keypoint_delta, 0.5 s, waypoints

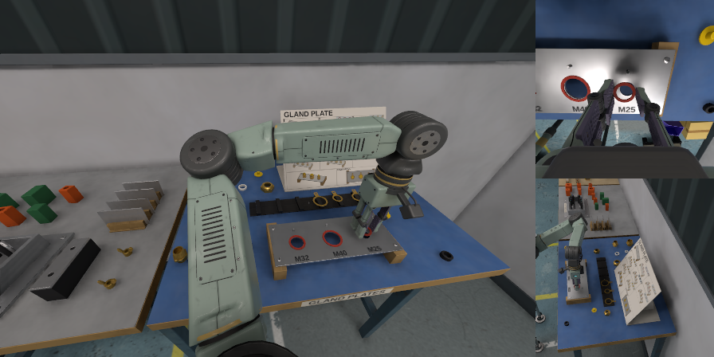R 254 367 302, -1 100 0, 99 1 14, 34. Base. Camera 1323, 0 58 81, 100 0 0

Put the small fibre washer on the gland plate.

R505504499505500500496499498 B500500500
